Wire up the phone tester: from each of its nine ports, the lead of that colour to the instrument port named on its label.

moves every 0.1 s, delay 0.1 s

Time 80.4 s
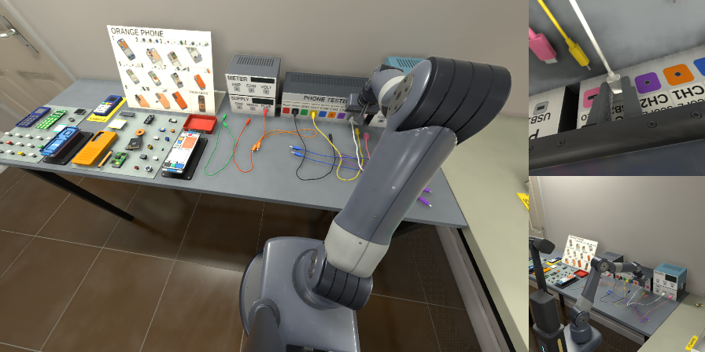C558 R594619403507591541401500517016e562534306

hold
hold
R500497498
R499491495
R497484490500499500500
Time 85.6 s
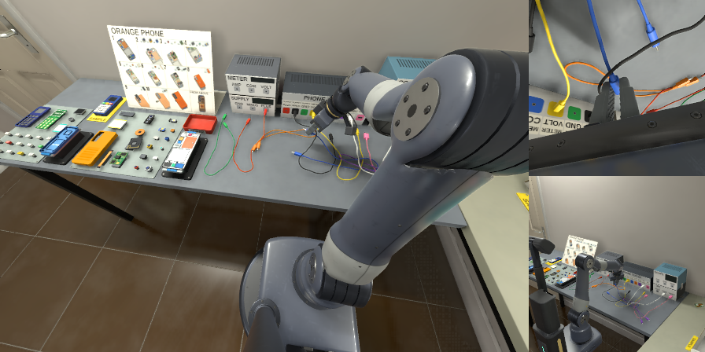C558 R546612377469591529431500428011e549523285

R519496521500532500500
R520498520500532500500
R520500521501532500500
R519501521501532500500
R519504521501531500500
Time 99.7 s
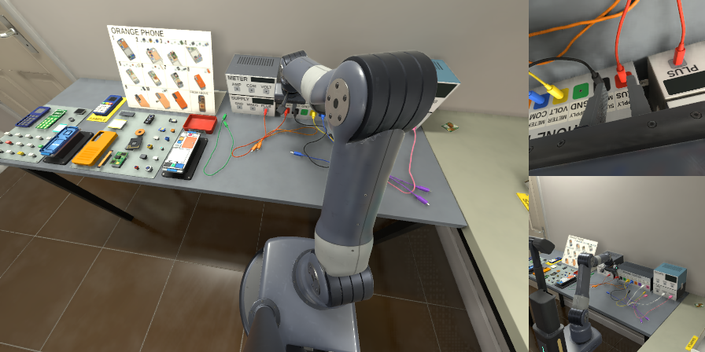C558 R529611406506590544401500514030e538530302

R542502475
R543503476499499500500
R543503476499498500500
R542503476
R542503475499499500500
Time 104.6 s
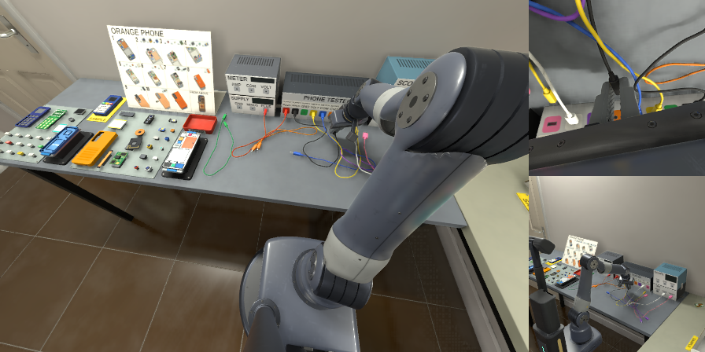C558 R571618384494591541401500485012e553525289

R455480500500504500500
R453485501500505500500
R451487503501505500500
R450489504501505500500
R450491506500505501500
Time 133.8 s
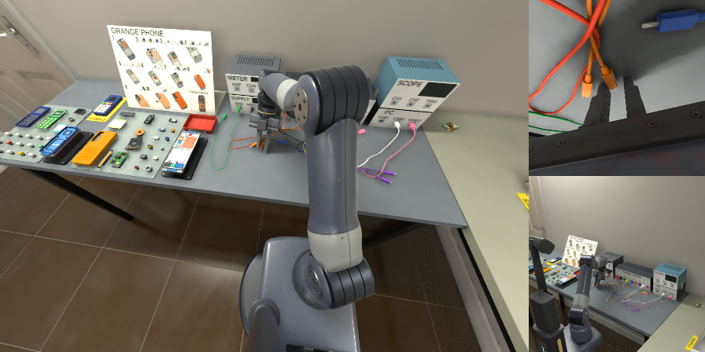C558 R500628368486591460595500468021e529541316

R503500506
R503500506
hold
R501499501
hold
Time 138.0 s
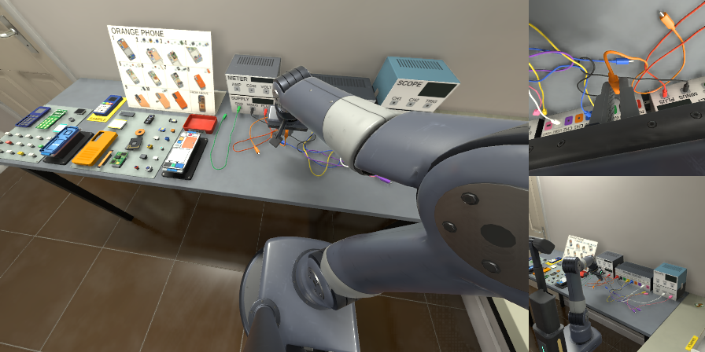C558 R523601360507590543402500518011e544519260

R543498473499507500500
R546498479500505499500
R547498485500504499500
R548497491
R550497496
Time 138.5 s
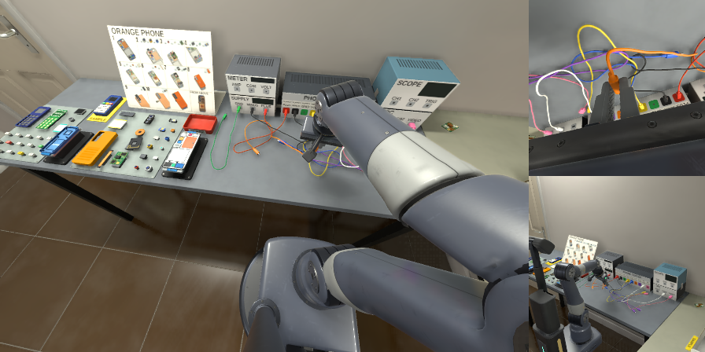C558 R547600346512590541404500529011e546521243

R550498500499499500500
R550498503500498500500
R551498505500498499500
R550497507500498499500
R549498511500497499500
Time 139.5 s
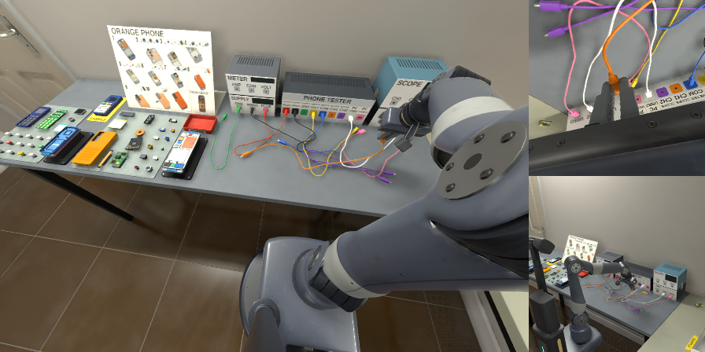C558 R599597355509591541402500521011e548519265

R535501538501497500500
R533501539501497500500
R529501540500497500500
R525500538500497499500
R518501536501498499500
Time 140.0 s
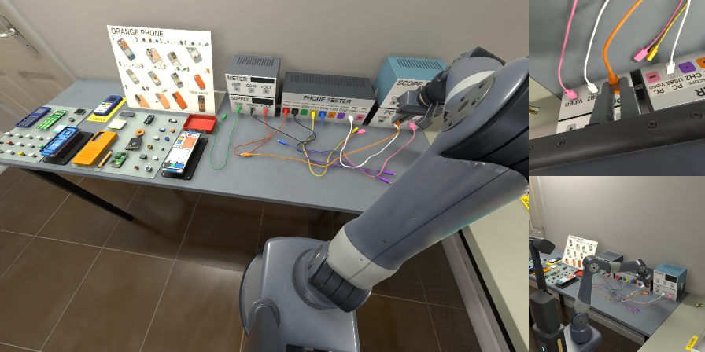C558 R617598375506591542401500516011e564525286

R511502530
R506501523
R503501516
R501500508
R500499502
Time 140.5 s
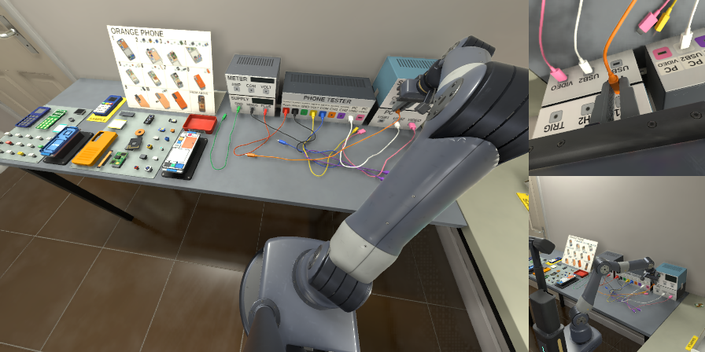C558 R624599391506590542401500514011e572533298

hold
hold
hold
hold
R499500499
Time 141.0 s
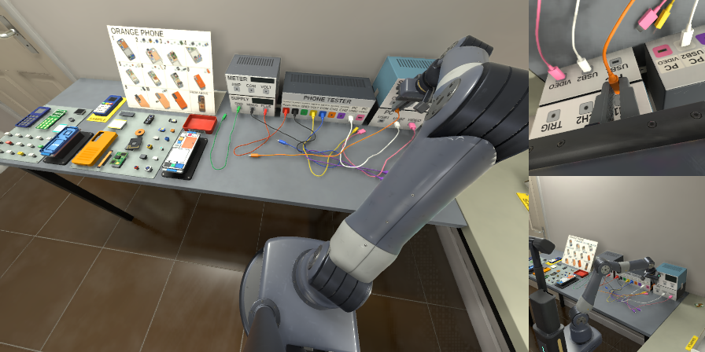C558 R624599391506590542401500514011e572533298

hold
hold
hold
R500499501502500500500
R501499504504500500500
R502499506505500500500
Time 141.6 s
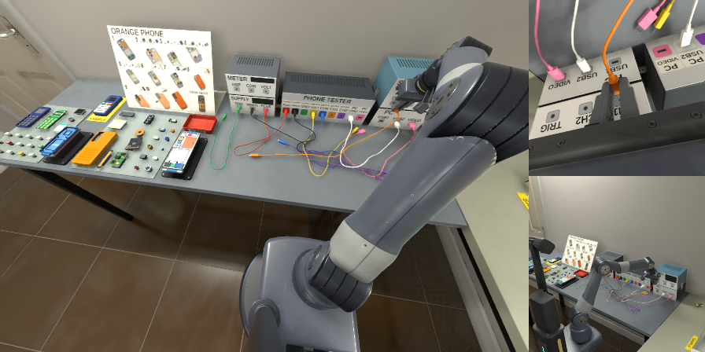C558 R623599392506590543401500514011e572533298

R503499507505500499500
R502499507
R501500506
R501500507501500500500
R501500508
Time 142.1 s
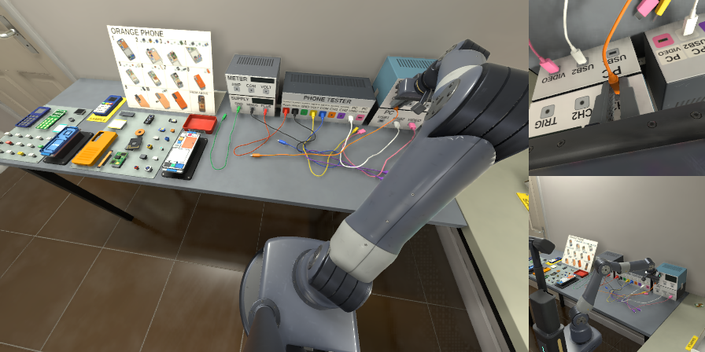C558 R625599395507587549401500514011e573533299

R501499511502500500500
R500498513503500500500
R501498514504500499500
R501498516506500499500
R501498517508500499500
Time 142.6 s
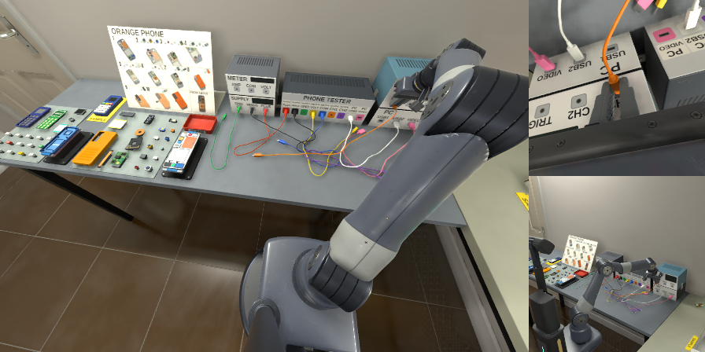C558 R625599399507587549401500514011e574535303

R502498516509500498500
R501498514507500498500
R501498511504499499500
R500498508502499499500
R500498505501500499500
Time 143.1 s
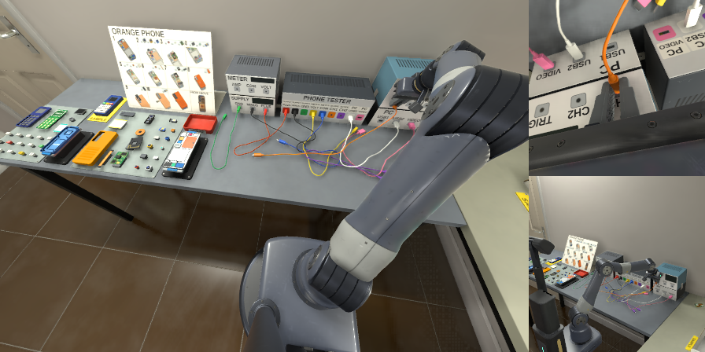C558 R625599399507586551401499514011e574535302

R499499503500500500500
R499499501499499500500
hold
hold
R499499501501500500513
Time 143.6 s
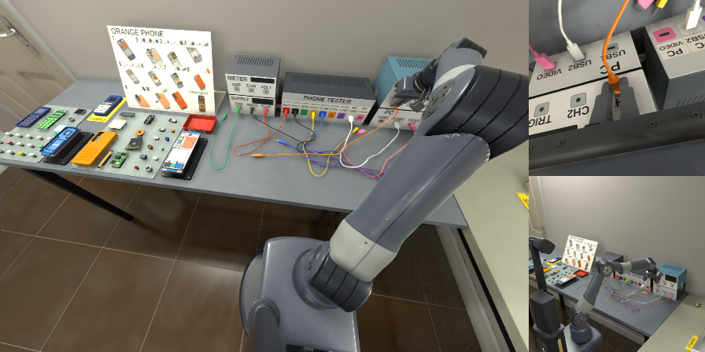C558 R625599398507587549401500514011e574535301

hold
R499499500
R500499500500500500500
R500499499
R500496495
R499492489
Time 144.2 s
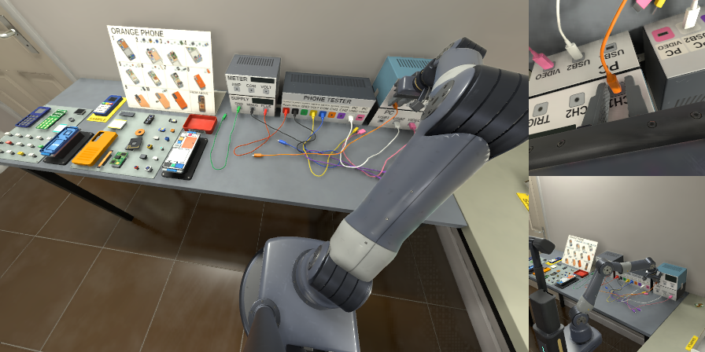C558 R625599398507587549401500514024e573535301

R496487481500501500500
R493485474500502500506
R486493471499507500500
R478504471498512501500
R473512476498515501500
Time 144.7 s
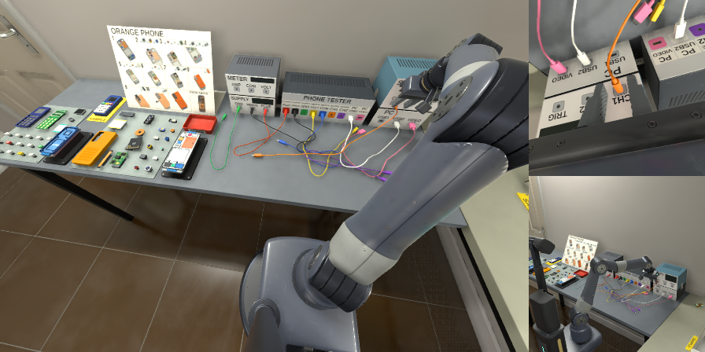C558 R621594388509587548402500519030e568529292

R472516481498516501500
R472515489497517501500
R473513495497517501500
R474513503498517501500
R476515511498517501500
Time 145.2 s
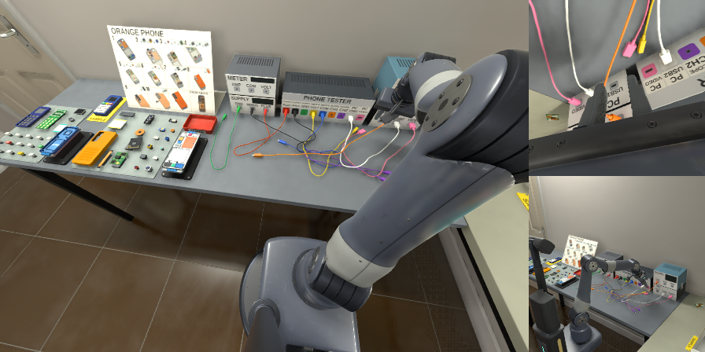C558 R607602380521589540412500547030e558524285

R481519521498515501500
R487522527499511501500
R493517522500507501500
R497510514
R499504506
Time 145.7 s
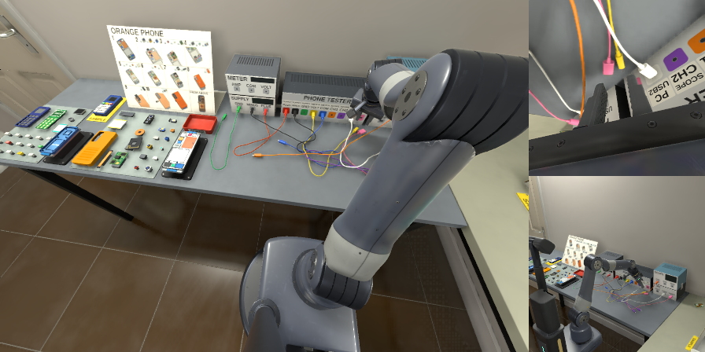C558 R598612390528591531425500567030e557528297

R500501501500500500500
hold
hold
R501501500502500502487
R502503500503501503500
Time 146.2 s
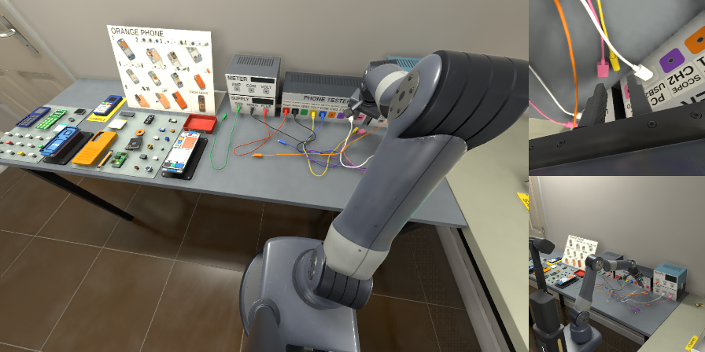C558 R598613392528591532426500567029e557529299

R503507499505501505500
R504510500507500508500
R504511500507500508500
R503513501506501507500
R501515502504501505500
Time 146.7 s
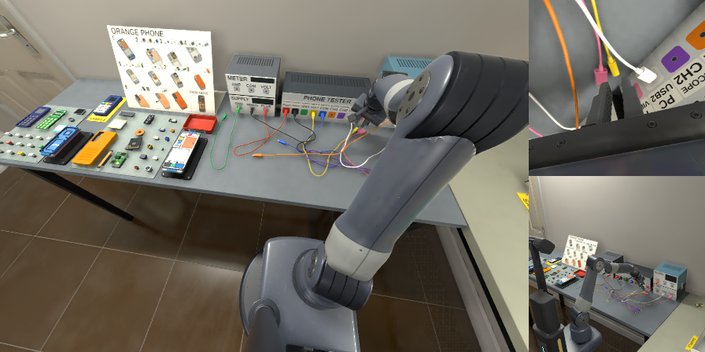C558 R599618392518589541428484567017e560529298

R499517503502500502500
R499516502
R499513502
R499508502
R499506501
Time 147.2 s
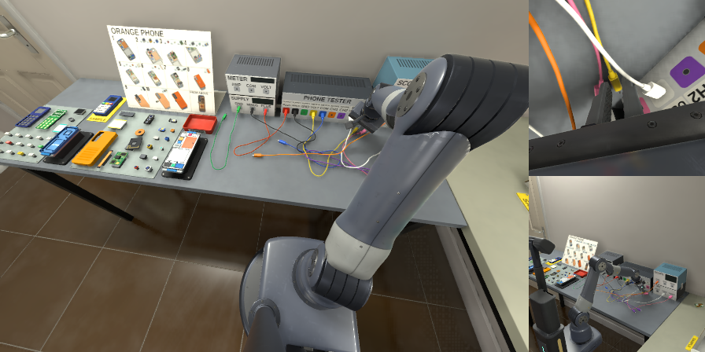C558 R599625394516589543428480567016e562531301

R500506500
R500503500500500500484
hold
hold
hold
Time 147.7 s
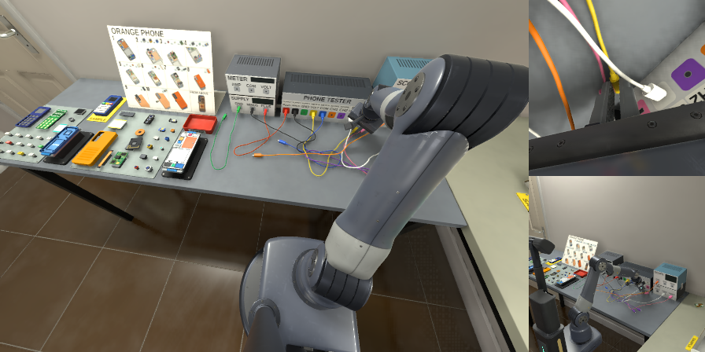C558 R599626394516589543428480567010e562532302

hold
hold
R501502498500498501500
R502502496500496501500
R503502494499495500500
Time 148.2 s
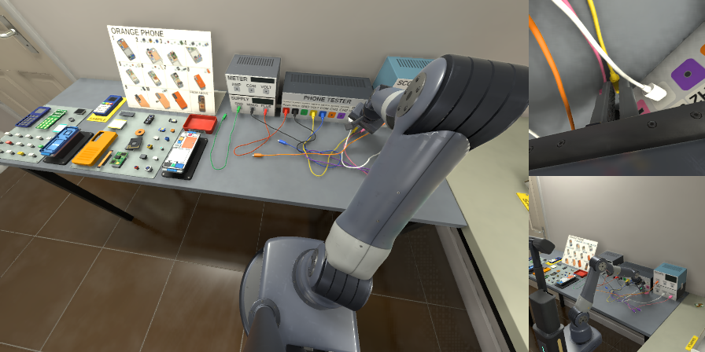C558 R600626394514588544427479565009e562532302

R504502492499495499500
R504501492499494500500
R504501492499494500500
R503500495498497498500
R500498497497499496500
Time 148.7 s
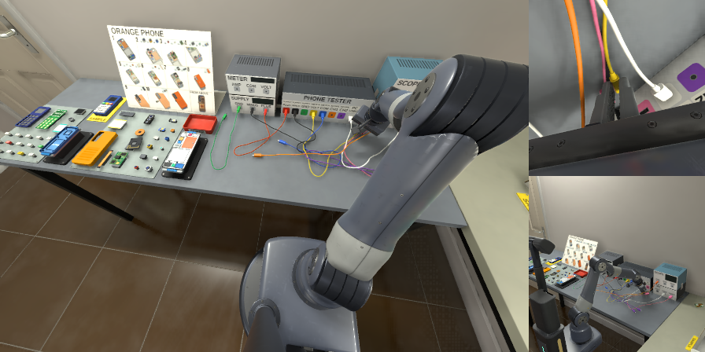C558 R601626391510589545421480558010e564531300

R498498499497499496500
R498499500497500496500
R498499501496500495500
R497499501496500495500
R498499500497500495500
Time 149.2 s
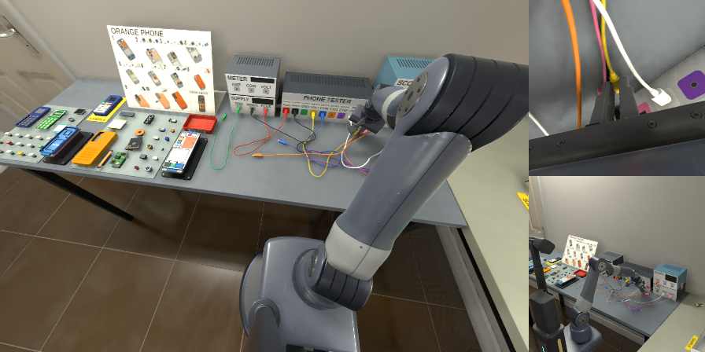C558 R600626391518590539419490559010e562531301

R498499501497500495500
R498499501497500496500
R498499500498500497510
R499500499499500498507
R500500499
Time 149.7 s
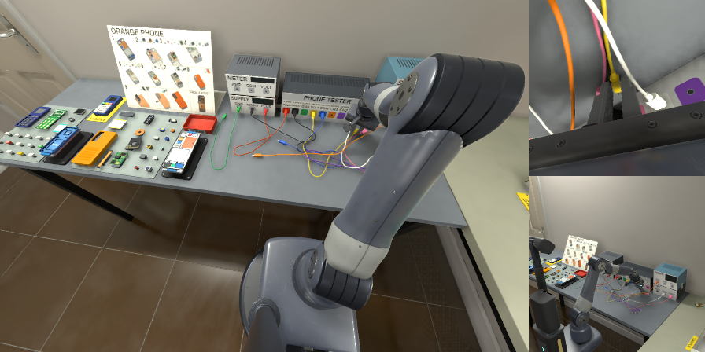C558 R599626392524591535419499559017e560532302

hold
R501500500
R502502502
R503505503
R502504502
hold
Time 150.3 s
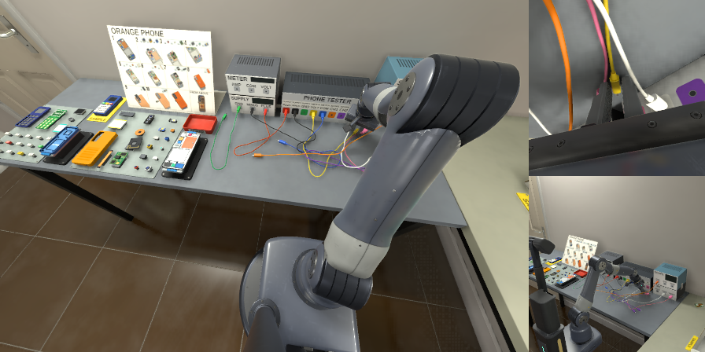C558 R600627392525591534419500559017e560532304

hold
R500501500500500500483
hold
hold
hold
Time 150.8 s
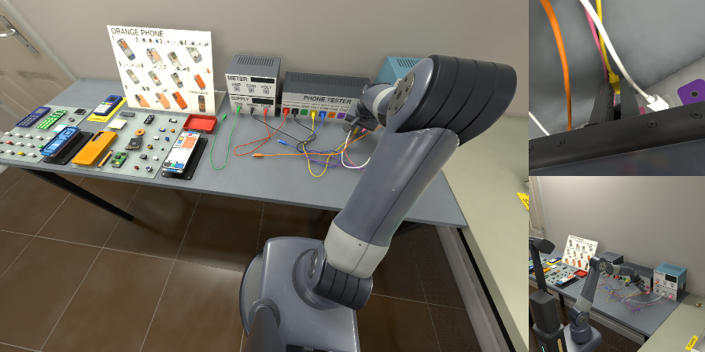C558 R600627393525591534419500559011e560533304

hold
hold
R500494498500498500500
R499487496500496500500
R499476494500494500500
R497468492500492500500
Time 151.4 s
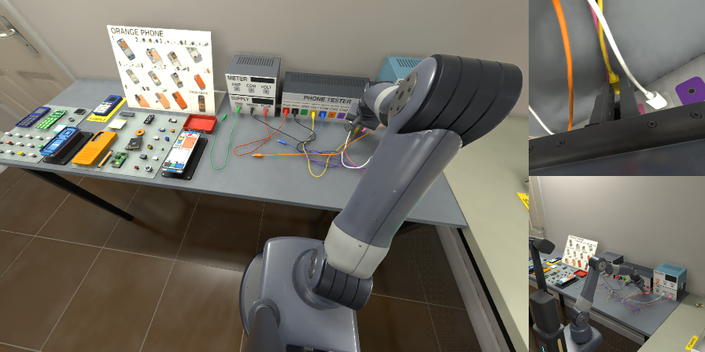C558 R600625392524591535418500557011e560532302

R490468491500489500500
R483474492500486500500
R477484495500485500500
R472491496500485501500
R470495497500485501500
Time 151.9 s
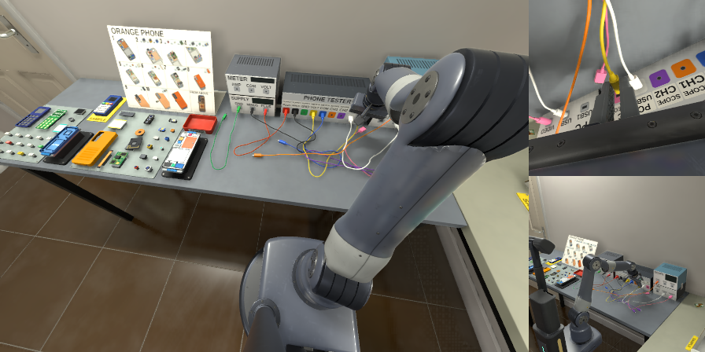C558 R593611388516590540407500537011e556526292

R469495496500485500500
R466495497500485500500
R462494498500485500500
R458495498500486501500
R457495499500489501500
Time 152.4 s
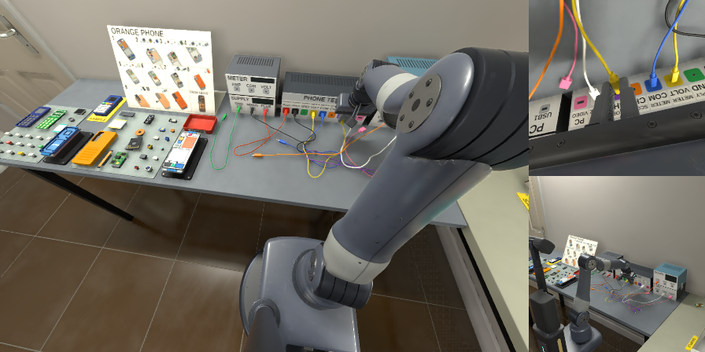C558 R575608387504590542400500510011e552524287

R456496500500491500500
R457496501500492500500
R457495501500493501500
R457495502500495501500
R457494503
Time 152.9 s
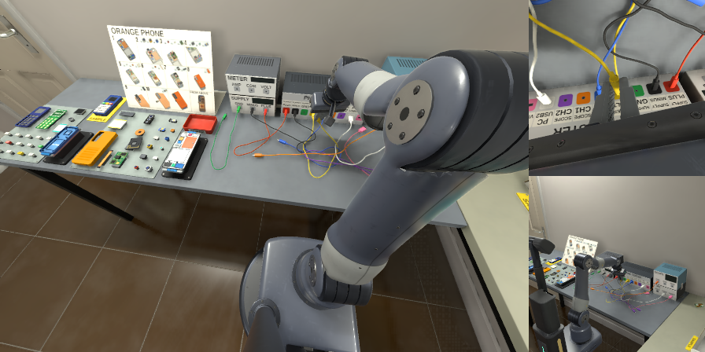C558 R551606387497591542400500492011e547523284

R457494504499500500500
R455493506499502500500
R453491508499504500500
R452489509499508500500
R452489510499510500500
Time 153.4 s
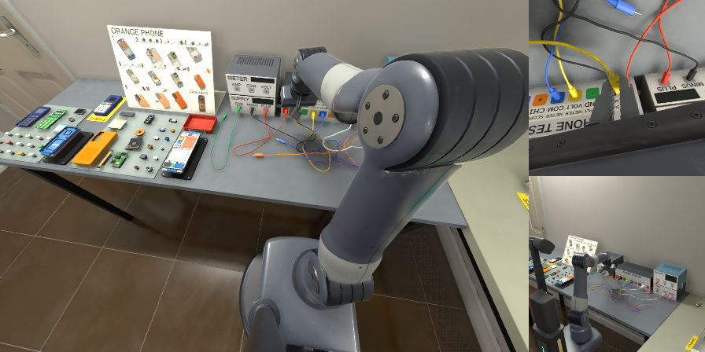C558 R527603391498591541400500494011e540524287

R455490512499511501500
R460491516499510501500
R472494521500508501500
R485497524500505500500
R496499522
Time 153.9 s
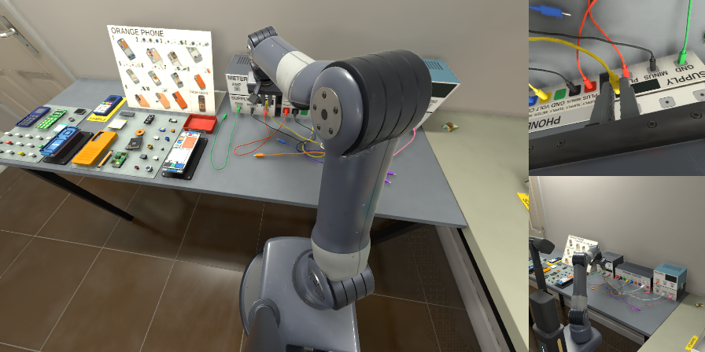C558 R504598399505592539401500512011e530529298

R500500516
R502500508
hold
hold
hold
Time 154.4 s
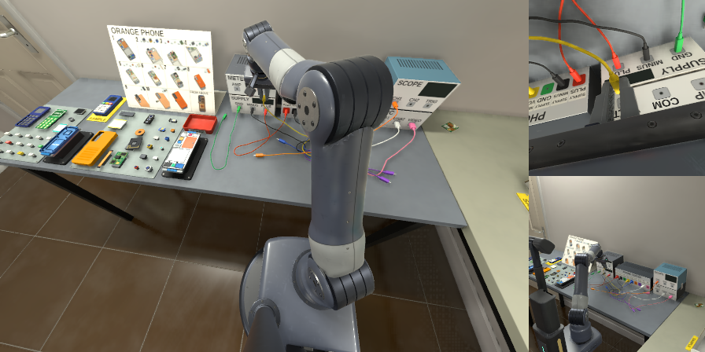C558 R503598406506592539401500514011e528533305

hold
hold
R502499499
hold
hold
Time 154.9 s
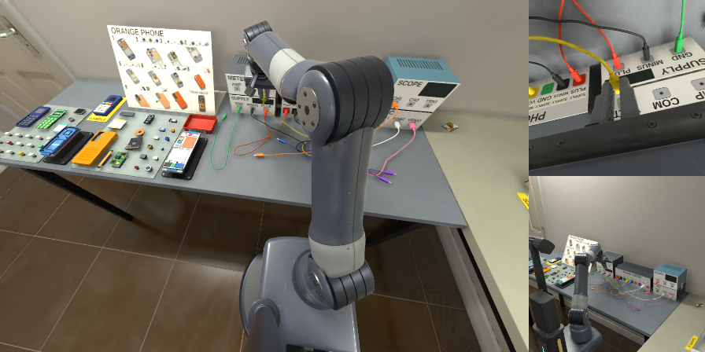C558 R503598406506592539401500514011e528533305

hold
hold
R501500504502500500500
R501500509503500500500
R502500510503501500500
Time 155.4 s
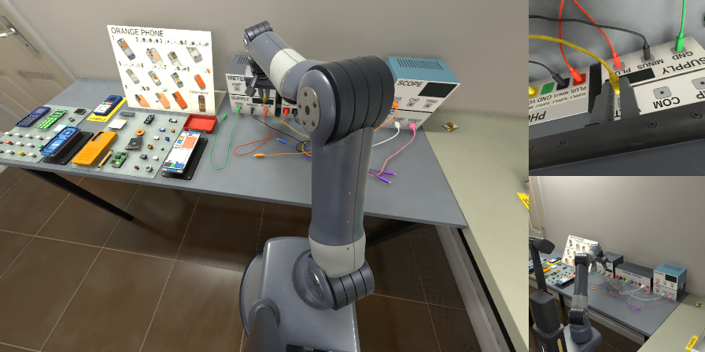C558 R503598407506592540401500514011e528533305

R502500509
R501499508
R501499507
R502499508501500500500
R503499510
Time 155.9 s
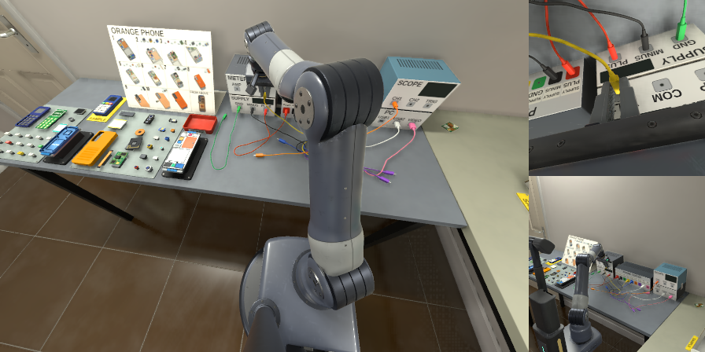C558 R504599412506591542401500515011e528536308

R502499511502500500500
R502499512504500500500
R502498514
R503498515505499500500
R502498515508499500500
